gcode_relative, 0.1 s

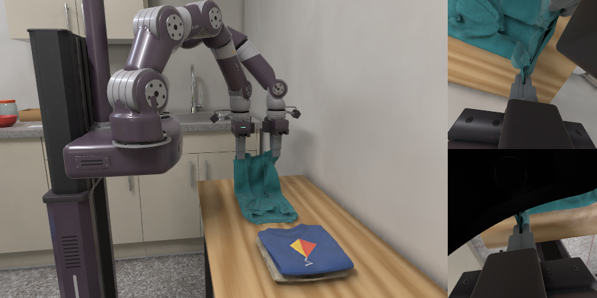R 351 128 144, 1 2 -100, 0 -100 -2, 4. L 474 123 147, 0 1 -100, -17 98 1, 4. Base. Camera 149 -914 421, 13 96 -23, 99 -14 -1

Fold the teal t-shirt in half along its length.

T1 G91 G1 X-0.8 Y-11.8 Z1.8 A0.4 B0.1 C0.0 S0.0
T2 G91 G1 X-0.3 Y-11.7 Z1.6 A0.4 B0.1 C-1.0 S0.0
